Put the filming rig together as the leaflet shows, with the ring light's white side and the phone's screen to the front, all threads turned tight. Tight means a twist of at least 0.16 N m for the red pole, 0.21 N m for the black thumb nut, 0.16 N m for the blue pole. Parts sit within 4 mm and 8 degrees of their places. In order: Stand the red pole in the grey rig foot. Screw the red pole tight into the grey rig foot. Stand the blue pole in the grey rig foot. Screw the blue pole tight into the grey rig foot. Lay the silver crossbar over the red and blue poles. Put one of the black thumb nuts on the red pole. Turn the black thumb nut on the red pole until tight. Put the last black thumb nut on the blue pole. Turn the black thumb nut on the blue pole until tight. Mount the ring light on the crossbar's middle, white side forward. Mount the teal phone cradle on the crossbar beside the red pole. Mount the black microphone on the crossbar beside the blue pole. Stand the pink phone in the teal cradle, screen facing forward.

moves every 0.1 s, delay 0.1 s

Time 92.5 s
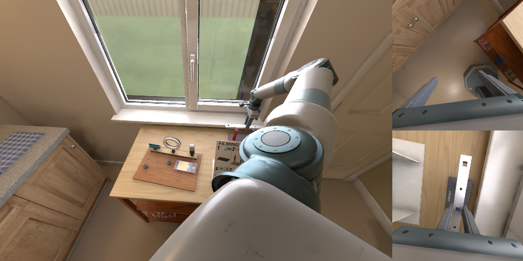C547 R588682426500600500509500600028e596558363 L363657233500600500564500576128e363596148 E449547

R500511498
R500510498
R500507498
hold
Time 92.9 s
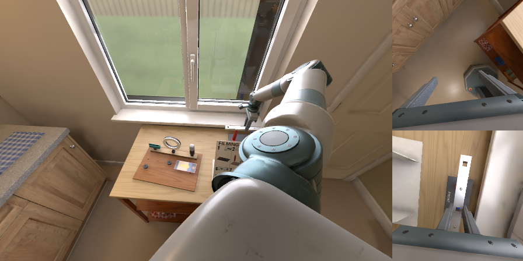C547 R588686426500600500509500600028e594560365 L363657233500600500565500576128e363596148 E449547

hold
hold
R500499499500500500512
hold
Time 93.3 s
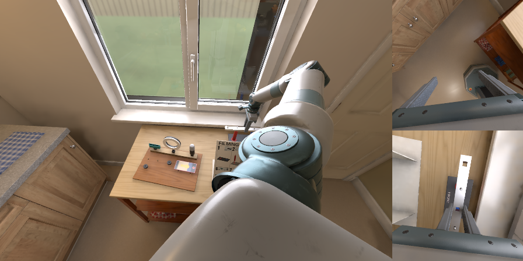C547 R588687426500600500509500600029e594560365 L363657233500600500564500576128e363596148 E449547

hold
R500499498
R500497498
R500487498
R496475497
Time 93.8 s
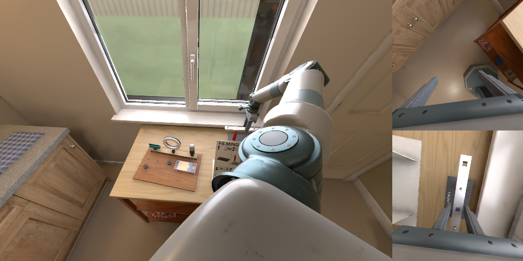C547 R588687426500600500509500600040e594560365 L363657233500600500565500576128e363596148 E449547

R479467492500498500500
R459466484500496500500
R439470478500493500500e512492490
R427476474500492500500e505497496
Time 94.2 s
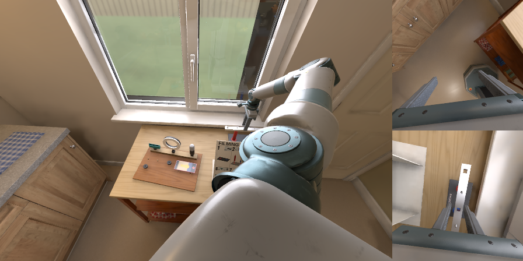C547 R580678423500600500507500600040e600555360 L363657233500600500565500576128e363596148 E449547

R421481473500491500500e497502502
R419482472500491501500
R419483471500491501500
R419484471500491501500
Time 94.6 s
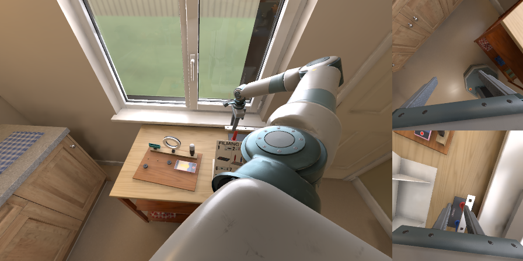C547 R554671416500600500497500600040e599555362 L363657233500600500565500576128e363596148 E449547

R419485470500491500500
R419486471499491500500
R418488470499491500500
R418490471499491501500e456510526
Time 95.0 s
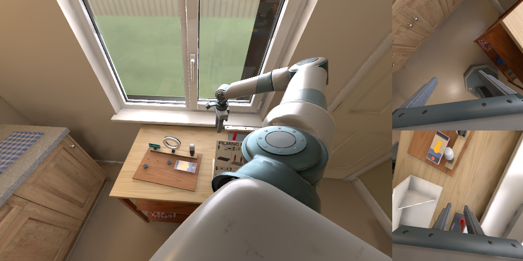C547 R527666407500600500486500599040e589558368 L363657233500600500565500576128e363596148 E449547

R419492470500491500500
R419493471500491500500
R419495470500491500500
R418497470500491500500
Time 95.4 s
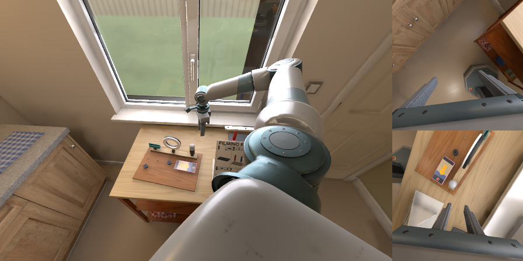C547 R500664398500600500476500597040e572562377 L363657233500600500565500576128e363596148 E449547

R418499470500491501500
R418501470500491501500
R419503471500491501500e424514512
R419505471500491500500e420513508
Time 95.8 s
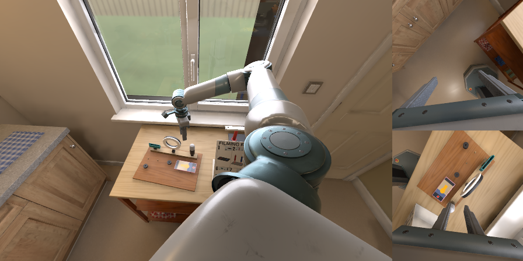C547 R473664390500600500466500594040e550567383 L363657233500600500565500576128e363596148 E449547

R418506471500491500500e417513503
R419508471500491500500e417513498
R420513471500492501500e417516492
R423520472500492501500e419519486
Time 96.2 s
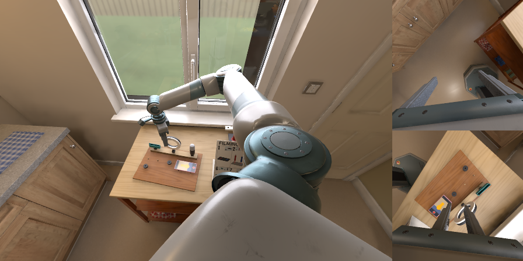C547 R446666381501600500457501590040e523571384 L364657233500600500565500576128e364596148 E449547

R429534474500492501500
R438547477501493501500
R452562482501494501500
R465570487
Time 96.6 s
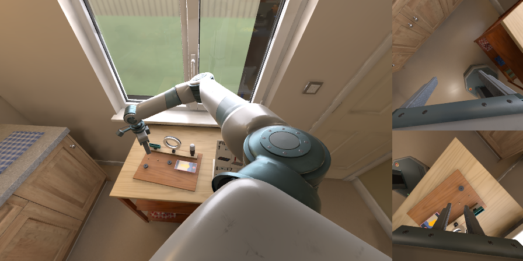C547 R423678373501600499449501586040e500581378 L364657233500600500565500576128e364596148 E449547

R481568493e466541472
R491558497501499501500
R499539500
R501522500
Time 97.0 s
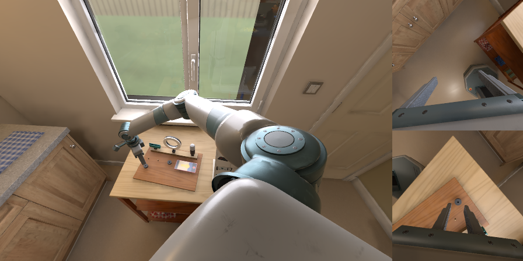C547 R415699371501600500447501585040e490593370 L364657233500600500565500576128e364596148 E449547

hold
hold
hold
hold
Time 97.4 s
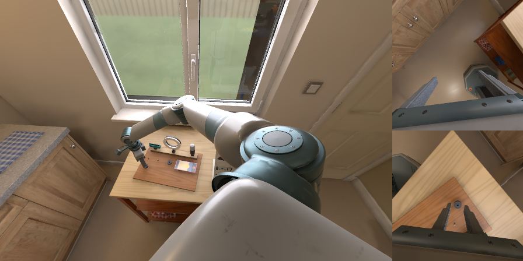C547 R415703371500600500447500585040e490594369 L364657233500600500564500576128e364596148 E449547

hold
R502499501
R503499502
hold
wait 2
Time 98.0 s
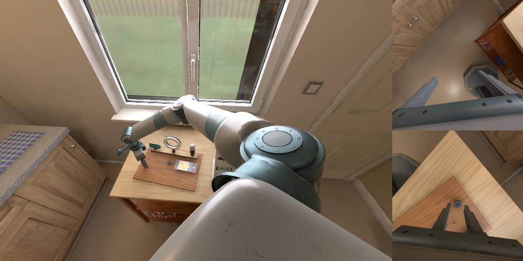C547 R416703371500600500447500585040e490594369 L364657233500600500565500576128e364596148 E449547

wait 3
R502508500
R502517500
R502527499
R501530499
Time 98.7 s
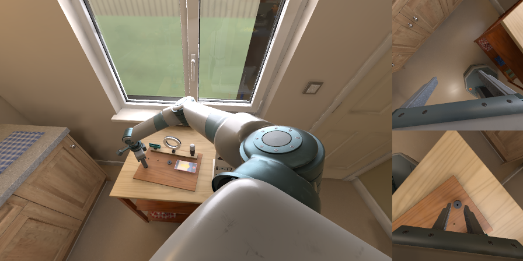C547 R416708372500600500447500585040e489597367 L364657233500600500565500576128e364596148 E449547

R501524499
R501514500
R501505499
R501501500
